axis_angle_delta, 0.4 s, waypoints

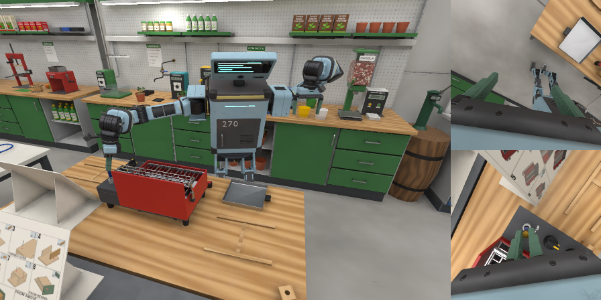R 472 -631 1072, 10 -22 -97, -91 -42 0, 13. L 298 314 1258, 0 0 -100, 0 -100 0, 110. Base. Camera 1380 -165 1615, -89 6 -46, 6 100 0

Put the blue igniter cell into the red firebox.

right position: 0.0 -0.1 -0.5; rotation: 0.80 -0.24 0.56 0.4; gripper: 0.0
left position: 0.0 0.0 0.0
base: 0.0 0.0 0.0
